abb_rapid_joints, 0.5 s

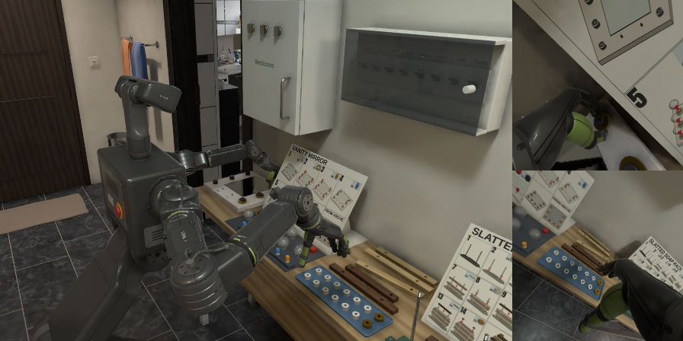R joints 92 112 -76 128 -92 68 -162, 322 -443 207, -1 0 -100, 100 -1 -1, 96, tips 15 -12 123, 21 106 124, 4 106 125, -13 107 122, -28 104 102. L joints 62 27 -47 57 49 -61 7, 685 240 42, 0 0 -100, -98 20 0, 29, tips 15 -25 124, 24 -70 125, 7 -69 125, -10 -43 56, -22 -42 51. Torso joints 355. Base. Camera -329 -1118 831, 51 77 -38, 83 -56 0
T_ROB_R: MoveAbsJ [92.1,111.7,-75.9,127.8,-91.5,68.4,-161.5], vmax, fine, tool0;
T_ROB_R: g_MoveTo 96.0;
T_ROB_R: Set_thumb [15.0,-12.0,123.1];
T_ROB_R: Set_index [21.1,105.7,124.2];
T_ROB_R: Set_middle [4.0,106.2,125.3];
T_ROB_R: Set_ring [-12.5,106.7,121.6];
T_ROB_R: Set_little [-28.2,104.4,102.2];
T_ROB_L: MoveAbsJ [61.9,26.8,-47.4,56.7,48.7,-61.0,7.1], vmax, fine, tool0;
T_ROB_L: g_MoveTo 29.4;
T_ROB_L: Set_thumb [15.2,-24.8,123.8];
T_ROB_L: Set_index [24.1,-69.8,125.0];
T_ROB_L: Set_middle [6.6,-68.7,124.7];
T_ROB_L: Set_ring [-10.3,-42.8,55.9];
T_ROB_L: Set_little [-22.2,-42.3,50.7];
Set_torso [355.5];
Set_base [0.0,0.0,0.0];

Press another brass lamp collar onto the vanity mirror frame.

T_ROB_R: Set_thumb [14.9,-11.9,123.1];
T_ROB_L: MoveAbsJ [62.1,26.8,-47.3,56.7,48.8,-61.2,7.0], vmax, fine, tool0;
T_ROB_L: g_MoveTo 31.9;
T_ROB_L: Set_thumb [15.2,-22.8,123.9];
T_ROB_L: Set_index [24.0,-72.0,125.1];
T_ROB_L: Set_middle [6.6,-70.8,124.7];
T_ROB_L: Set_ring [-10.7,-42.3,55.8];
T_ROB_L: Set_little [-21.7,-41.9,51.0];
Set_base [-0.2,0.1,0.0];
